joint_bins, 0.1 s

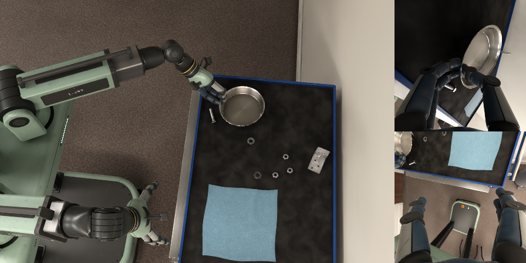R joints 4 117 23 20 -100 81, 514 -116 222, 29 32 -90, 24 -93 -26, 126, tips 0 -75 146, 12 74 147, -12 74 147. L joints 27 86 64 37 -58 121, 643 330 39, 66 -24 -71, 67 -24 71, 0, tips 0 6 145, 12 -7 146, -12 -7 146. Torso joints 694. Camera 682 -357 1368, -7 39 -92, 99 12 -3

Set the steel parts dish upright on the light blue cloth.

128 128 128 128 128 128 255 128 128 128 128 128 128 128 128 128 128 131 128 127 125 130 0 128 128 128 128 128 128 128 128 128 128
